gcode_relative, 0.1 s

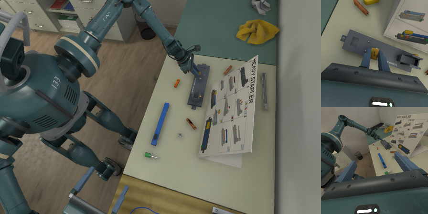R 460 -94 304, -14 97 -20, 98 11 -16, 110. L 438 566 74, 52 23 -82, 41 -91 1, 21. Base. Camera 676 -22 851, -34 35 -88, 84 53 -11

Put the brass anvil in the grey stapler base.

T2 G91 G1 X-0.1 Y13.8 Z-2.1 A0.1 B-0.1 C-1.4 S10.4
